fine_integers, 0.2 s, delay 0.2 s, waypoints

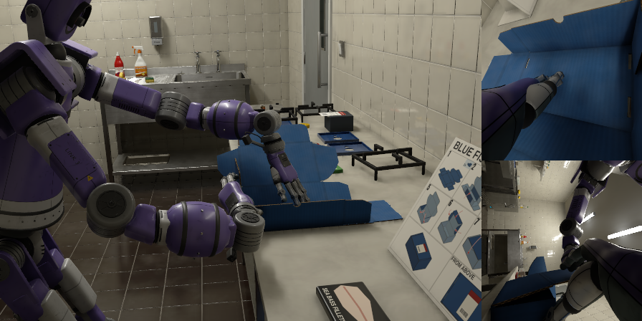R 504 -81 954, 46 84 -28, -64 53 56, 85, tips 16 -2 126, 21 94 126, 4 101 126, -12 103 121. L 603 88 889, -23 26 -94, -64 68 35, 29, tips 56 -104 74, 27 -143 96, 4 -153 102, -18 -145 97. Base. Camera 413 -1324 1420, 7 96 -28, 100 -8 -4
50403,-8118,95394,-4505,19741,11343,8488,1596,-206,12563,2095,9439,12639,393,10124,12568,-1174,10323,12140,60285,8782,88870,10911,-27675,-5082,2922,5564,-10385,7391,2656,-14331,9633,401,-15284,10226,-1757,-14539,9694,0,0,0

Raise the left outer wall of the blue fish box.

51543,-7638,95680,-3006,20662,11795,8121,1541,-24,12581,2093,9302,12641,394,10012,12567,-1247,10064,12139,59536,9445,87933,10813,-27152,-6011,1516,5535,-10378,7391,2642,-14397,9675,403,-13380,11838,-1764,-14459,9713,17,-28,2
